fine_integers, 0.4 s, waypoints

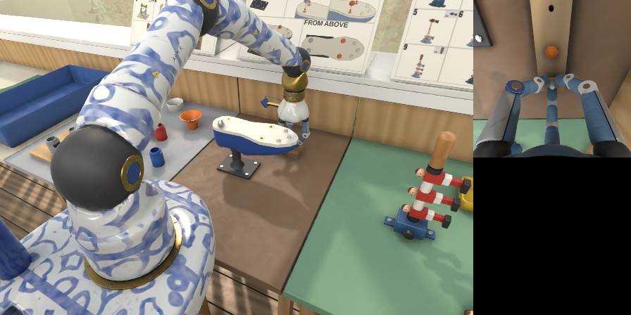R 621 -65 39, 0 1 -100, 86 -52 0, 11, tips 0 -14 147, 12 7 147, -12 7 147. Base. Camera -114 -328 589, 67 42 -61, 49 -87 -7
62114,-6480,3864,-27306,-15377,-92,1141,0,-1356,14676,1220,686,14686,-1167,689,14661,0,0,0

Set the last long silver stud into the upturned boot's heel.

61422,-5693,10230,-27211,-15562,-93,0,0,-368,14215,-16,-26,14009,-73,-19,14030,4,2,2
